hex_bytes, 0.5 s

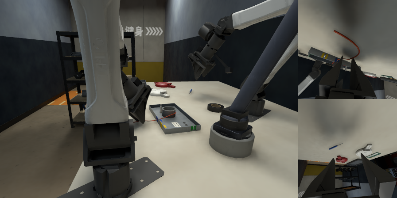R 263 125 797, -38 82 44, -69 6 -72, 75. L -31 227 492, 54 74 39, -66 9 75, 26. Camera 241, 0 30 96, 100 0 0

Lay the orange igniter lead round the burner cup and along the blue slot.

80080080080080080000060D7FB55C7B7807848781
